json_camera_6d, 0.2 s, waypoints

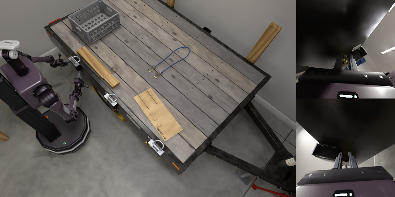R -658 -249 1950, 2 -95 30, 17 30 94, 18. L -783 -376 2014, 93 -6 -37, -37 -8 -92, 18. Base. Camera 2246, 4 -48 -88
{"right": {"position": [-0.658, -0.249, 1.950], "rotation": [0.985, -0.031, -0.168, 0.170, 0.304, 0.937], "gripper": 0.018}, "left": {"position": [-0.783, -0.376, 2.014], "rotation": [-0.026, -0.995, 0.100, -0.374, -0.083, -0.924], "gripper": 0.018}, "base": [0.000, 0.000, 0.000]}

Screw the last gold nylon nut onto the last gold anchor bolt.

{"right": {"position": [-0.658, -0.249, 1.949], "rotation": [0.986, -0.032, -0.166, 0.168, 0.304, 0.938], "gripper": 0.000}, "left": {"position": [-0.783, -0.375, 2.013], "rotation": [0.018, -0.973, 0.232, -0.241, -0.230, -0.943], "gripper": 0.000}, "base": [0.000, 0.000, 0.000]}
